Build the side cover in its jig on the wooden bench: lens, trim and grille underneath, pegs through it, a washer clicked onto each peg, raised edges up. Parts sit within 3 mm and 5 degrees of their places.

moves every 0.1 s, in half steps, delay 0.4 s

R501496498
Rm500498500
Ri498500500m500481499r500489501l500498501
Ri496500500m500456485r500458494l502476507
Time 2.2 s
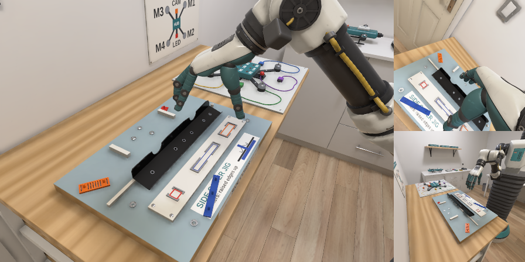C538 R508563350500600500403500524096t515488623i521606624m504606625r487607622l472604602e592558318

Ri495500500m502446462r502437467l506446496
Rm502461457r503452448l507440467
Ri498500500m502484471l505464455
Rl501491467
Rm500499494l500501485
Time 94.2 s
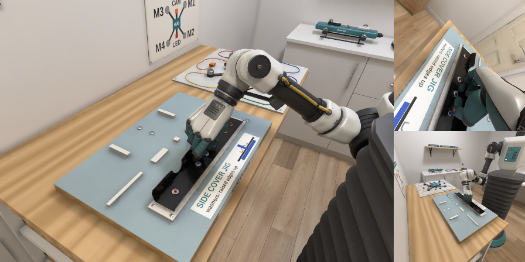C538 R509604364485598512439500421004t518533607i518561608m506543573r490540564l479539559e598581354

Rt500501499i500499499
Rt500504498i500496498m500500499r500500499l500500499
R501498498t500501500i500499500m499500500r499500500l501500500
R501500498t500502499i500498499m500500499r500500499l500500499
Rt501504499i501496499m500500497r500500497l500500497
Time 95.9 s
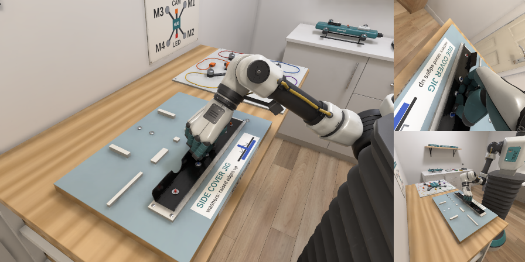C538 R508606364483598512439499421000t518537603i520555604m506543570r490540562l479540556e599581353

R506522501i500498502m500500498r500500499
R506506501t500500502i499501503m500500503r500500502l500500502
R504496499t500496503i499505504m500500506r500500506l500500504
R502492500t500494503i498507504m500500508r500500506l500499503
R502486500t500494502i499508503l500500502
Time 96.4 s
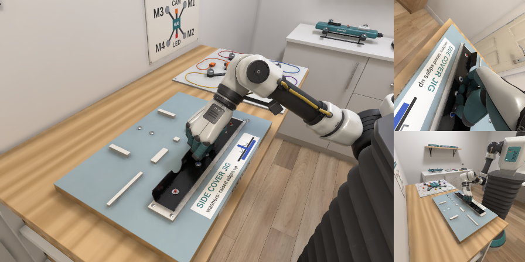C538 R508606364483598512439499421000t518538603i520555604m506543566r490541558l479540553e598581353

R501478498i499506502m500500502r500500502l500500502
R492468502500502500500i499502500m500501501
R474460513500506500500i500499500
R450460531498514499500t500501500l501500501
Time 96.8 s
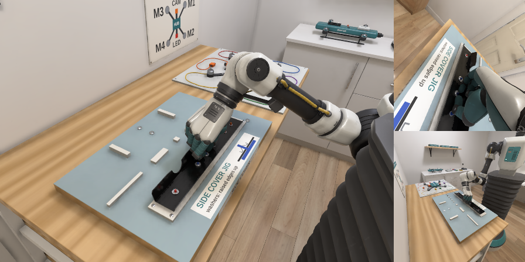C538 R508605364485598512439500421004t517533606i518561608m506543574r490540565l478539557e598581354

R425470547497524497500
R410478559495534495500
R402484563495542495500l500499501
R402492563495544495500
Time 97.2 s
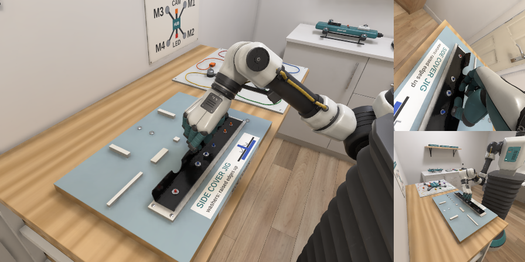C538 R504598367485598512436500423006t518532606i518562608m507544575r490540566l478540559e593579356

R402500561495544495500
R404508561493542498500
R406516560496538499500
R422528552498530499500
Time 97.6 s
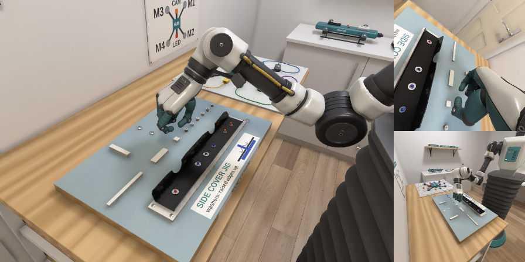C538 R485596379492599511418500443005t518533606i518562608m507544575r490540566l479539560e576572361

R448540533498518500500
R477536514500508502500
R493520504
hold
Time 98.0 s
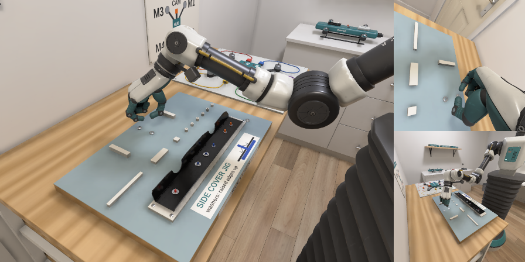C538 R467599391498600508406501465005t518533606i518562608m507544575r490540566l479539560e560561364

hold
R503498497500500500500
R501500498
R501510498
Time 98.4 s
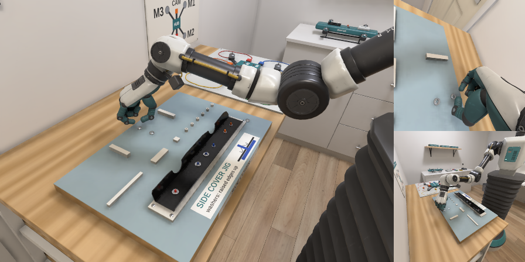C538 R463604394497600508405500468005t518533606i518562608m507544575r490540566l479539560e557559364

R501520498
R501522498
R501516498
R501506498
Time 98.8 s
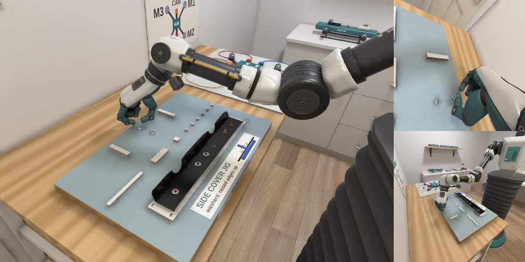C538 R463605394498600508405500468005t518533606i518562608m507544575r490540566l479539560e557559364

hold
hold
R501498498
Rt500504500i500495500
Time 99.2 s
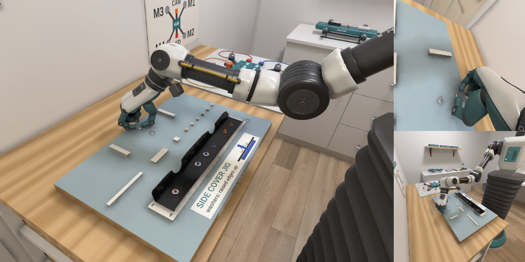C538 R463609394497600508405500468005t518533606i518562608m507544575r490540566l479539560e557559364

hold
Ri501495500
Rt500498500i500499500
Rt500501498i500497498m500500499r500500499l500500499
Rt501504497i501496497m500500497r500500497l501500497
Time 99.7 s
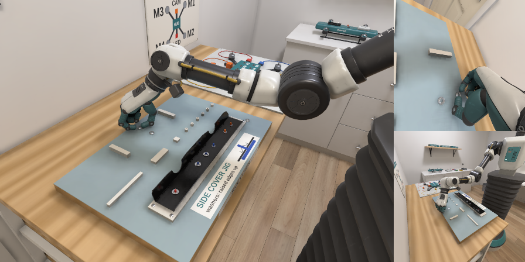C538 R463609393497600508405500468001t517535607i518559608m507544575r490540566l479539560e557559364

R503494497t501506497i501494497
R505472497m500500497r500500497l501501497
R509448494500496500500m500500497r500500497l501500497
R531432484500488500500m500500497r500500497l500500498
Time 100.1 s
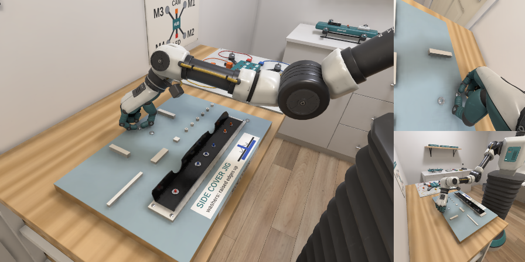C538 R463609393497600508405500468002t517534606i518558607m507544573r490540565l479539559e557559364

R559436473500478500500m500500497r500500497l500500498
R584454465500472500500
R593470461500466500500m500500497r500501497l500501498
R599484457500462498500
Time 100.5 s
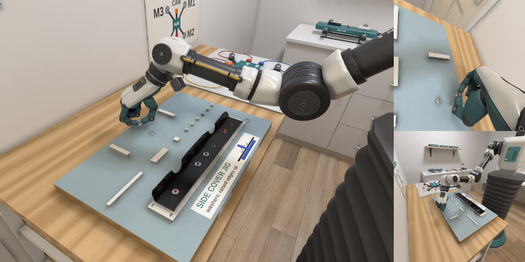C538 R466602392497600508406500465002t518534606i518557608m507544569r491540561l479539555e559561364

R600492455500462498500m500500497r499501498l500501498
R600500455500462498500
R598506455498464499500m500501498r499501499l500501499
R599512457498466499500
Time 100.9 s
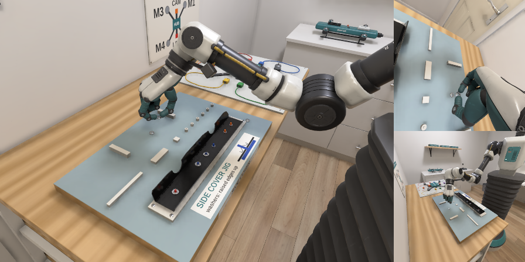C538 R483595385495600508416500446002t518534606i518557608m507544566r491541557l479540553e573569366

R593518459498470499500
R572526468500478498500m500500499r500502499l500501500
R546528478500488500500
R522520488
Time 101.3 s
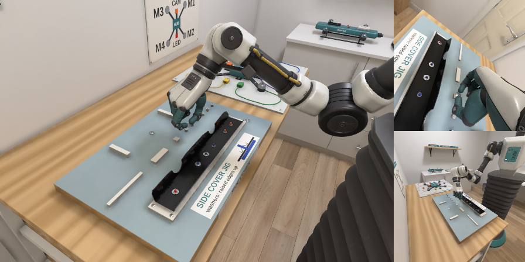C538 R502596377494600506431500427002t518534606i518557608m507545563r490541556l478541551e590574370

hold
hold
hold
R501504496500500498500
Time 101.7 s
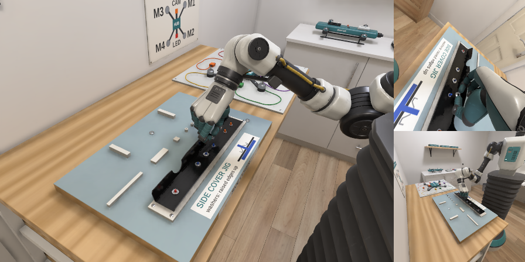C538 R513601373493600506439500421002t518534606i518557608m507545563r490543555l478542551e601576370

R504512493
R504514493
R503510495
R500506498
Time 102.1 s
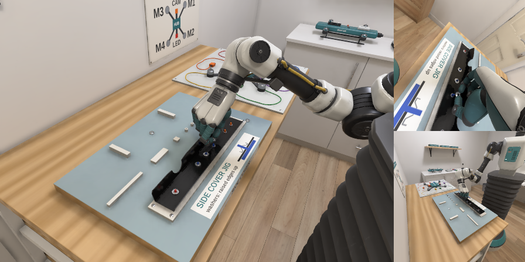C538 R513602373494600505439500421002t518534606i518557608m507545562r490543555l478542551e601577370

R500504498
hold
hold
hold
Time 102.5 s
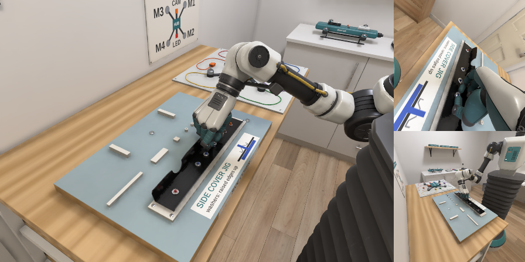C538 R514605372494600505439500421002t518534606i518557608m507545562r490543555l478542551e602577369

Rt500503499i500497499
R500496498500500502500t500501500i500499500
R500492500507500511500t500498500i500502500
R500490502515500519500
R502492500514500515500t500499500i500503500m500500502r500499501l500499501
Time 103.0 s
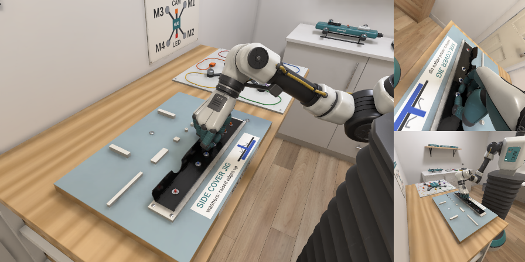C538 R514605372494600505439500421002t518534606i518557608m507545562r490543555l478542551e602577368

Rm500499506r500499502l500500503
Rm500498507r500498506l500499504
Rm500499507r500499504l501498506
R500498500m499500505r500499506l501498504
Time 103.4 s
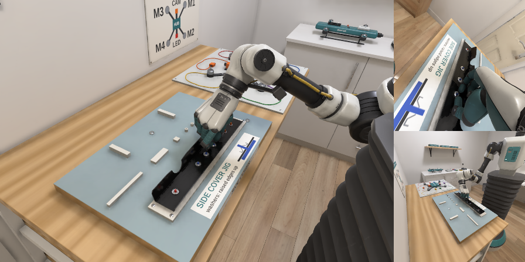C538 R514604373485598512439500421005t518533606i518559608m507545563r490543556l478542551e606578367

Rt500501500i500499500m499501504r500499505l501499504
Rt500504498i500497498m500500501r500500503l501500501
R500498498t500501500i500499500m500500501r500500502l501500501
Rt500502499i500498499m501500500r500501500
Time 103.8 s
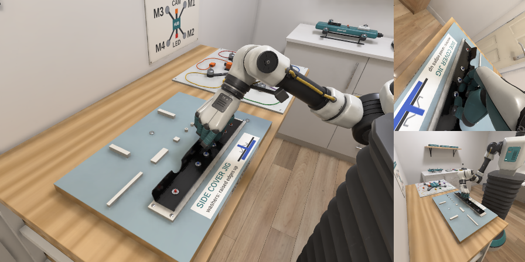C538 R514604373485598512439500421004t518533606i518561608m506543572r490541562l478540557e606578366

R500500498t501504498i501496498m500500497r500500497l500500497
Rt501505498i501495498l500500497
R501502498t500498501i500501501m500500502r500499502l500500501
R500506498t500499501i500500501m500500502r500500502l500500502
R500512498t499497502i499501502m500500503r500500503l500500502
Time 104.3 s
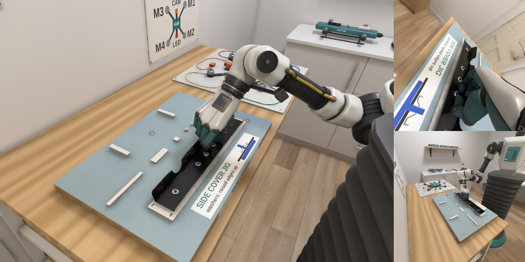C538 R514604373485598512439501421000t518536605i518558607m507543573r490541565l479539559e606578367

R500516498t500501500i500498500m500501500r500501500
R502524500500500500500t500504499i500497500m500500497r500500497l501500497
R502532500t500505499i500496500l501500497
R502534501i500497501m500500497r500500497
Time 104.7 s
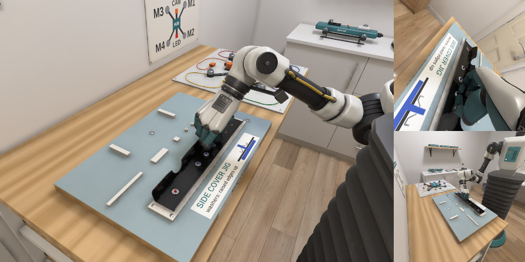C538 R513605373485598512439500421000t518537605i519556606m507543573r490540565l479539559e606578366

Rm500500497r500500497l500500498
Rm500500497l500500498
Ri500498502m500500497r500500497l500501498
hold
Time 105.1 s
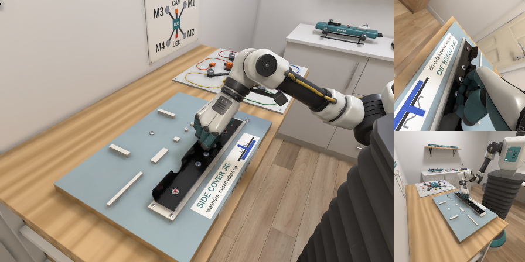C538 R513606372483598512439499421000t517538603i519554604m507543570r490540563l479539556e606578366

R504528501t501503501i500498502m500500498l500500499
R504514501t500501500i500499500m500500501r500500501l500499500
R504500501t500499500i500501500l500499501
R502492501t500497501i500502500
R502486500
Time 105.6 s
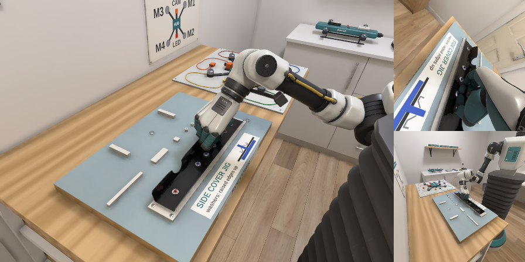C538 R513606372483598512439499421000t517538603i519554603m507544566r490540559l479540554e606578366

R501478498t500498500
R497472497
R480464503t500499501i499503502m500500503r500500502l500500502
R456458513498504499500t501498502i499504503m500500505r500501503
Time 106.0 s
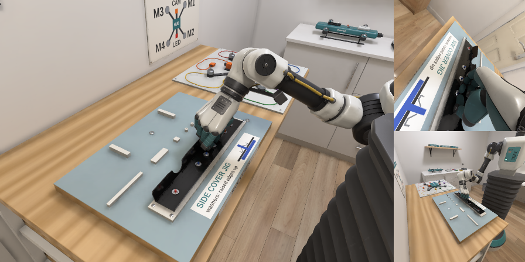C538 R513605373485598512439500421000t516536603i519556603m507544567r490540560l478539554e606578367

R426464526497510495500t501498503i499504504m500500502r500500504
R401474535494514493500t501498502m500500502r500500503l501500502
R390486539494516493500m499500503
R386496540494518493500i500501500r500500502l500500502
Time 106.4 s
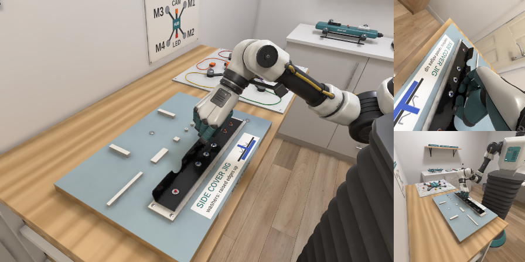C538 R510599374485598512438500421002t517534604i519559605m507543570r490540562l478539556e601577368

R389508542494518493500m500500502l500500502
R396518538495516495500
R425534529497510497500
R454542515500506500500
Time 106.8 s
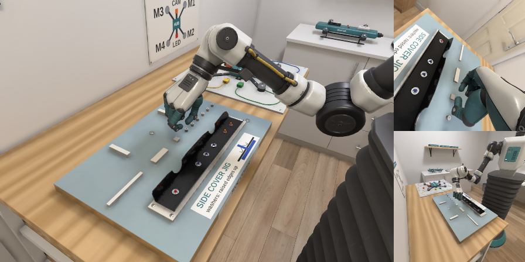C538 R489596382491599509431500428005t518533606i518561608m506543574r490540565l479539558e578571368

R483532506
R498512500500502502500
hold
hold
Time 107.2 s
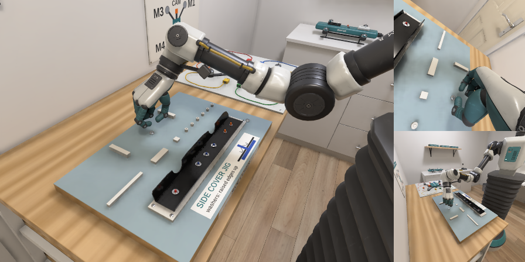C538 R473603388496600506425500434005t518533606i518562608m506543574r490540566l479539560e562561368

hold
R501510498
R501522498
R501524498
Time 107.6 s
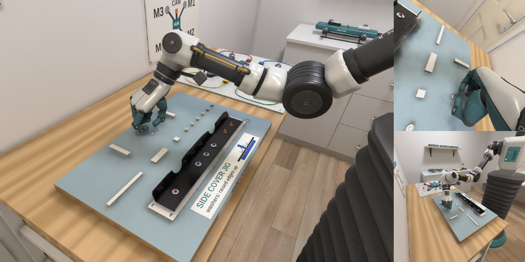C538 R473604388495600506425500434005t518533606i518562608m506543574r490540566l479539560e562561368

R501516498
R501506498
hold
R501498498
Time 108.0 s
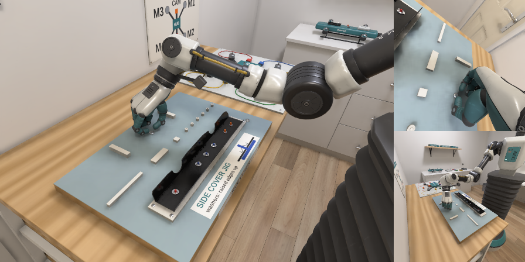C538 R473608388495600506425500434005t518533606i518562608m506543574r490540566l479539560e562561367

hold
Ri499500501
Rt500505501i500496501
hold
Rt500504500i501495500
Rt500498499i500499499
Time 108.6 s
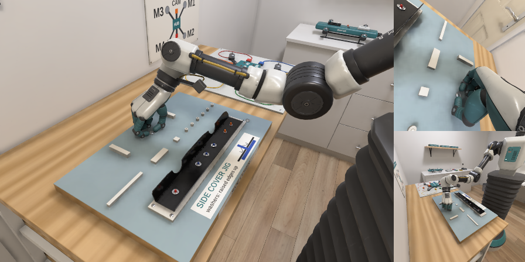C538 R472609388495600506425500434005t518533606i518561607m506543574r490540566l479539560e562561367

Rt500500498i500497498m500500499r500500499l500500499
Rt501503497i501495497m500500497r500500497l500500497
Rt501505497l501500497
Rm500500497r500500497
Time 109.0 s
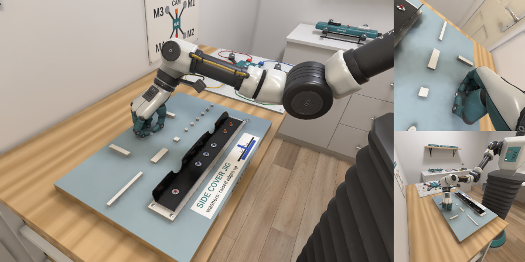C538 R472609388495600506425500434001t518535607i518559608m506543574r490540566l479539560e561561367

R503482497t500506497i501495498m500500497r500500497l501501498
R508456498502498500500m500500497l500500498
R526434498502496501500i501494498m500500497r499500497l500500498
R561430497500492500500m500500497l500500498
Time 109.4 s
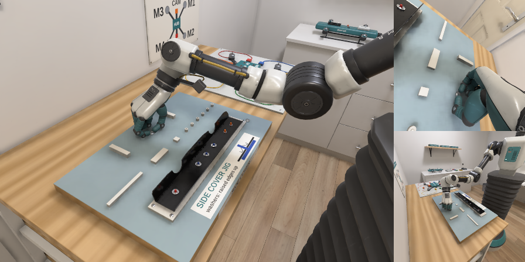C538 R472609388495600506425500434001t518535606i519558607m507543571r491540563l479539557e561561367

R594444497500488500500i501494497m500500497r500501497l500501498
R611464498500486500500
R619484498500486498500m500501497r500501498l500501498
R619496498498486499500
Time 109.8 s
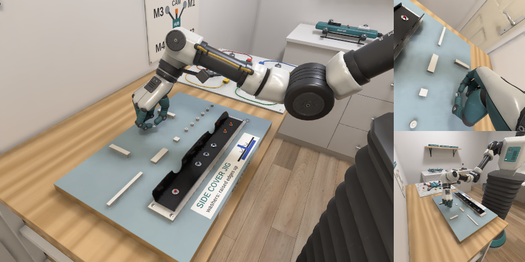C538 R478600388494600506426500432001t518535606i519558608m507543567r490540560l479540554e566564369

R619504498498486499500
R616512496498486500500t501506498m500501499r500501499l500501499
R600520496500488498500
R575530496500492498500
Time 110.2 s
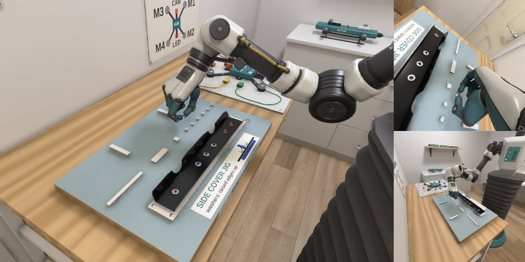C538 R500595388494600506433500426001t518535606i519558608m507544563r490541557l478541552e588570379

R542528496r499501499
R518518498
hold
hold
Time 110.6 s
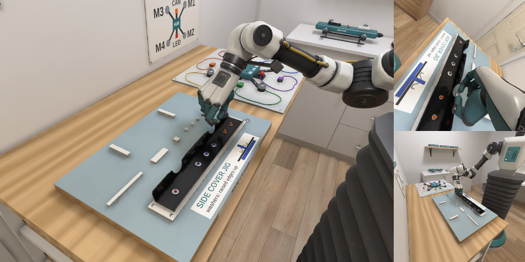C538 R520599388494600506439501421002t518535606i519558608m507545562r490542556l478542551e611566390

hold
hold
R500496498
R499500496
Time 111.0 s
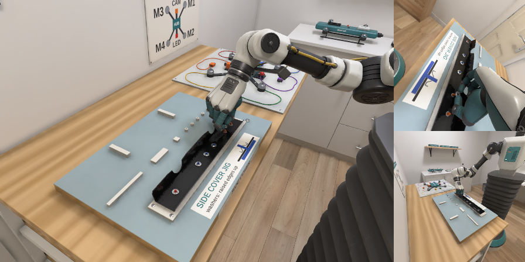C538 R522602388494600505439500421002t518535607i519558608m507545562r490543556l478542551e614565391

R501506496
R503512495
R503512495
R501508496
R500506498
hold
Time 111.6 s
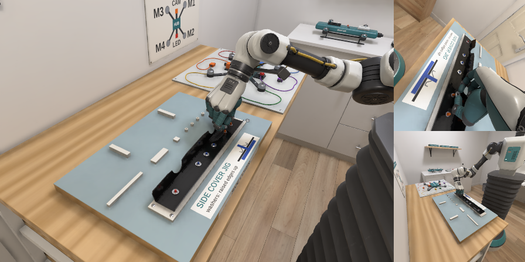C538 R522603387494600505439500421002t518535607i519558608m507545562r490543556l478542551e614566390

R500500498
hold
hold
Rt500503498i500497498
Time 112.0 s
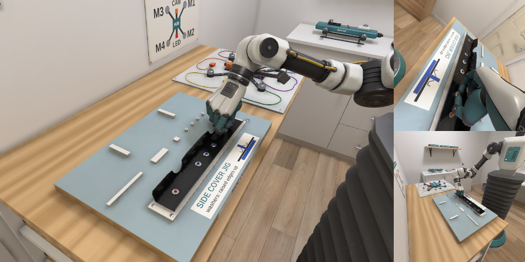C538 R523605387494600505439500421002t518535607i519558608m507545562r490543556l478542551e614567389

R500494498500500502500t500500499i500499500
R500492500507500511500t500498500i500502500
R502490501515500519500t500498500
R504492499514500515500t500499501i500503500m500499502r500499501l500499501
R501494498m500499506r501497503
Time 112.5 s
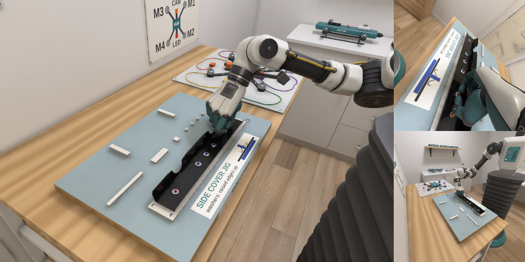C538 R523605387494600505439500421002t518535606i519558608m507545562r490543556l478542551e615567389

R500498498500500502500r500498506l501498505
Rm500500506r500499504l501499504
Ri499500500m500500506r500500503l501499506
Rr500501504
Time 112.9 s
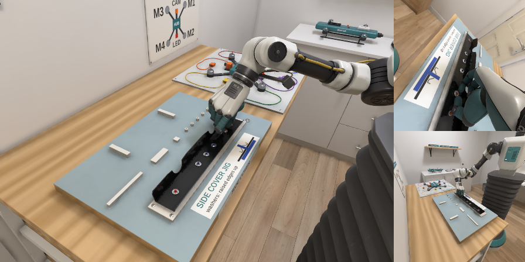C538 R523604388485598512439500421004t518533607i519560608m507544564r490542556l478541551e620566389

Rt500501499i500499499m500500503r500500505l500499503
Rt500504498i501496498m499500500r500500502
R497498497t499501499i500499500m500500501r500500501l500500501
Rt500502499i500498500m500500499l501500500
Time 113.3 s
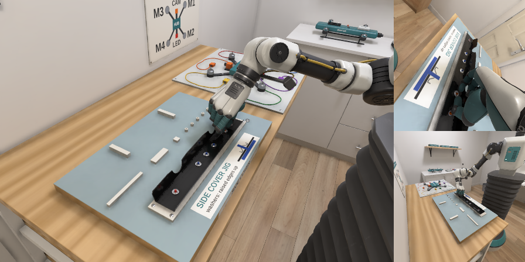C538 R523604388484598512439500421004t518533607i518561608m507544572r490540562l479540557e620566390

Rt500504498i500496498m500500497r500500497l501500497
R500500500t500501501i500498501m500500501r500500501l500500501
R502502500t500499500i500499500m500500502r500500501l500500501
R501506498t500499501i500501501r500500502
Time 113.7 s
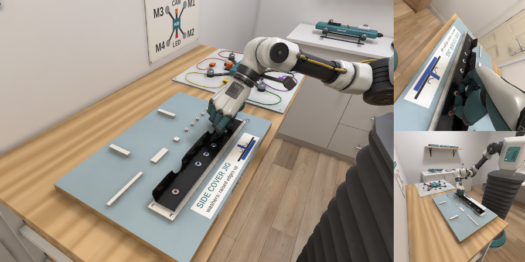C538 R522604388484598512439500421001t518535606i518559607m506544574r490540565l478539559e620566389

R500512498i500498500
R500518498t500503499i500497499m500500498r500501498l500501498
R500526498t501505498i501495499m500500497r500500497l501500497
R500532500m500500497r500500497l501500497
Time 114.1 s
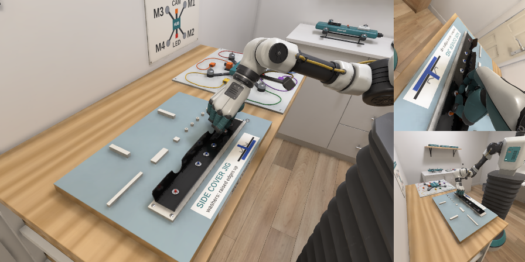C538 R523605388484598512439500421000t518537605i519557607m506544574r490540566l479539559e620566389

R502534501m500500497r500500497l501500498
Ri500498501m500500497r500500497l500500498
hold
Rm500500497r500500497l500500498
